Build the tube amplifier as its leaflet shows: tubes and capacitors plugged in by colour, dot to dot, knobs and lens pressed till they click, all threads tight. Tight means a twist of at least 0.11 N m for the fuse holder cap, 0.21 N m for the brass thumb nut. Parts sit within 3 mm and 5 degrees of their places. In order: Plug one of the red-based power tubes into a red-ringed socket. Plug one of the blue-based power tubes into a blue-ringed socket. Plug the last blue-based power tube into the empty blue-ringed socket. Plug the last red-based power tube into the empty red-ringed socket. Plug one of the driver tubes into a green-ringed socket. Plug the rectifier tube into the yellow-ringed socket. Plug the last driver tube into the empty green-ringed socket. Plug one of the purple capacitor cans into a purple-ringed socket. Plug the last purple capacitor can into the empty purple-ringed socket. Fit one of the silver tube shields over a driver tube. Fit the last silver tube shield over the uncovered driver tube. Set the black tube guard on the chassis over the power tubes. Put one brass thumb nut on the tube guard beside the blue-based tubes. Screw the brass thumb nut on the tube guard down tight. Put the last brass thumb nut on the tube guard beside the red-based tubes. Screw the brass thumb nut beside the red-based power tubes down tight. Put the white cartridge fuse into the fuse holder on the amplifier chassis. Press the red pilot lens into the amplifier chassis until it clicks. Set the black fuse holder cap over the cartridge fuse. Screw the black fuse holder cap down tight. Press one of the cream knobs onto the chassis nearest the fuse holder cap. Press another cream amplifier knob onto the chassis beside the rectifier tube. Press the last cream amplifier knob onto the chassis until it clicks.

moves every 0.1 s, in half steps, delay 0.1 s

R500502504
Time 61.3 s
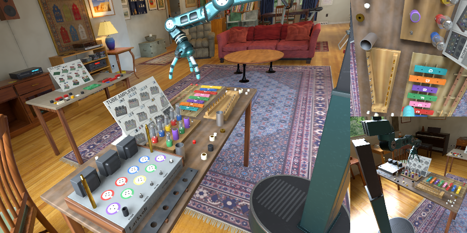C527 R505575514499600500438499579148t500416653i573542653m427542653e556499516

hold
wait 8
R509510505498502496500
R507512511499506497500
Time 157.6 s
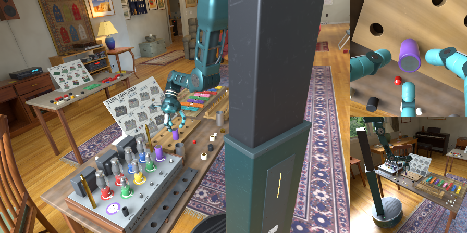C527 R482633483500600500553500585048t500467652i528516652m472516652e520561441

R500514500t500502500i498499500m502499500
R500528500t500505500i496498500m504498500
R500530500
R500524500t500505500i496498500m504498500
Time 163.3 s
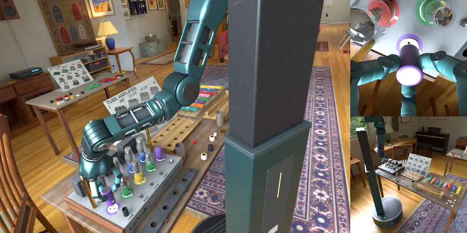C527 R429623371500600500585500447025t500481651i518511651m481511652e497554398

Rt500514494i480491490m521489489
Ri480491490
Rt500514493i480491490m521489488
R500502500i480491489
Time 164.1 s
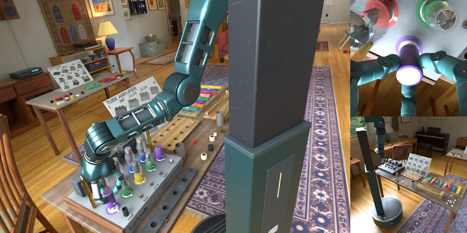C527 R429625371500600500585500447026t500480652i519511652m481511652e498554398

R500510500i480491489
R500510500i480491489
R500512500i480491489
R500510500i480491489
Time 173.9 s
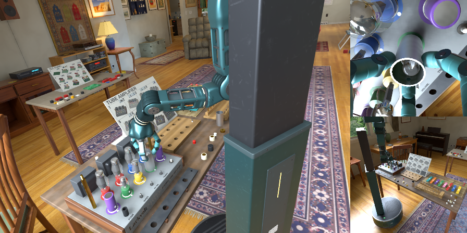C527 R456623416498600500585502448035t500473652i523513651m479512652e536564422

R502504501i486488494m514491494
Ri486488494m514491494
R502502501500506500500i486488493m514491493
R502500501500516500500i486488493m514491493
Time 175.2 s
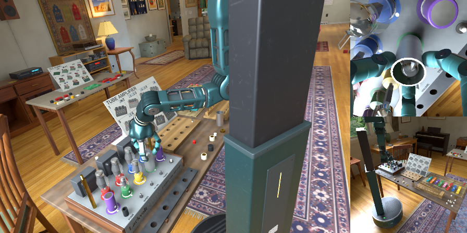C527 R456624416499600500585501447035t500474652i523513652m479512652e536564422

Rt500507497i493493497m507495497
R498500499t500499500i500500501m500500501
R498498499i501500500m499501500
Rt500498500i501501500m498501500
R500498500t500498500i502501499m498501499
R500496500t500498500i502501500m498501500
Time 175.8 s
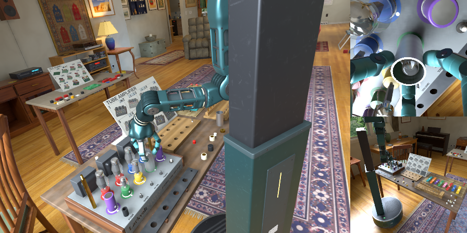C527 R456623416499600500585501447039t500471652i525514652m477513652e536564422

R502486501t500492500i507504500m491505500
R502470501
R501448505499500497500
R502426513
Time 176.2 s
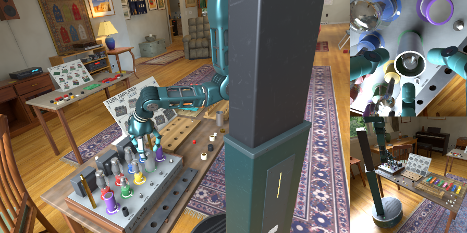C527 R456619416499600500585501447054t500464652i531518652m470517652e536564422

R502412532500504500500
R509408559500510500500
R516420582501514498500
R524440600501518498500
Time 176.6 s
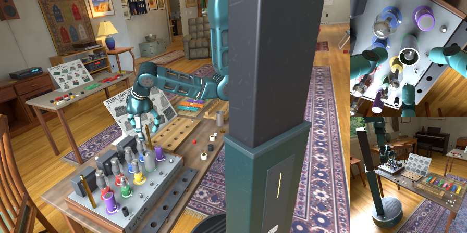C527 R458600426499600500582501443057t500463652i532519652m468518652e535564421

R531462612501524498500
R537480618500530500500
R544496617501532498500
R552506615503536499500
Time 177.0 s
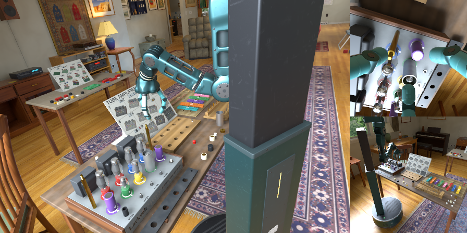C527 R465592450499600499570500428057t500463652i532519652m468518652e534564420

R557512611503540499500
R564514608503542499500
R571514603503542499500
R579516598501544498500
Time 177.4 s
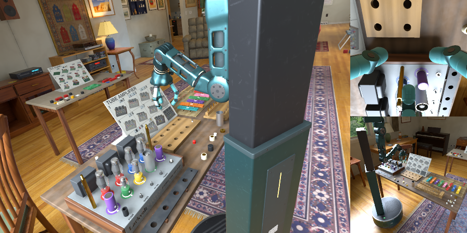C527 R478595473499600500546500411057t500463652i532519652m468518652e533564419

R585516592501544498500
R589516588503544499500
R596516581503542499500
R600516574502540497500
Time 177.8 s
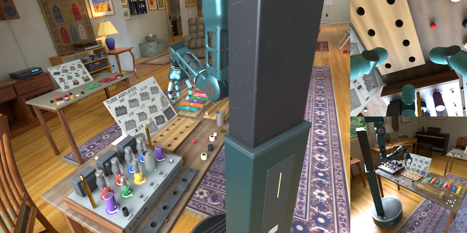C527 R496598493499600500515500401057t500463652i532519652m468518652e530564421

R604520567502538497500
R607526562501536498500
R609536556501532498500
R607546547501526498500
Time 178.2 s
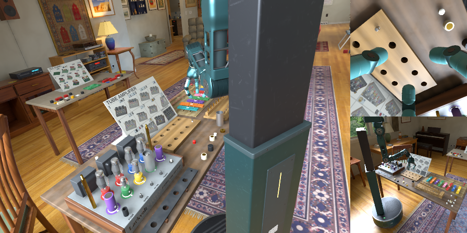C527 R519602507499600500488500401057t500463652i532519652m468518652e529564426

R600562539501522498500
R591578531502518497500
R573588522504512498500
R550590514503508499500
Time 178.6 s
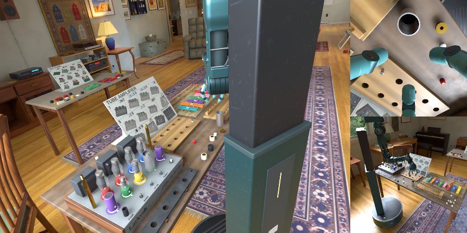C527 R540616515499600500474500404057t500463652i532519652m468518652e531563431

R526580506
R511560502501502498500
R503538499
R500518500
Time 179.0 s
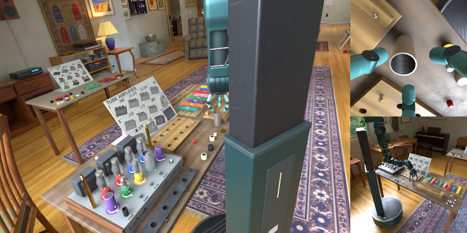C527 R545631516500600500471500404057t500463652i532519652m468518652e532563434

hold
hold
R486492503500498500500
R472484511500496500500
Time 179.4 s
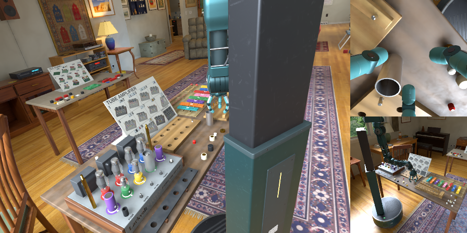C527 R545632516500600501471500404057t500463652i532519652m468518652e532563434

R453488521500492500500
R439498524500488500500
R448508520500490500500
R467514513500494500500
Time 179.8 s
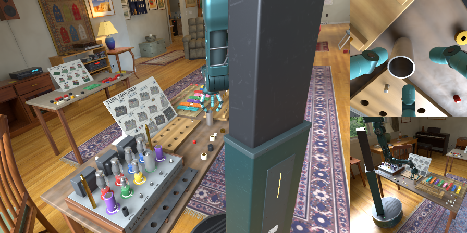C527 R535630520500600501477501403057t500463652i532519652m468518652e531562437

R484510507
hold
R498500499
hold
